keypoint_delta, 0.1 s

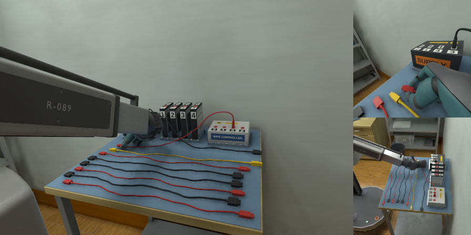R -263 372 813, -73 69 2, 2 -1 100, 0, tips 14 37 122, 16 63 122, 7 33 70, -8 29 64, -17 30 57. Base. Camera 386, -3 31 95, 100 9 0

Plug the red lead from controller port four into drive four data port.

R500502500499498495499498504t502511496i501488497m500500500r500500499l501500501 B500500500
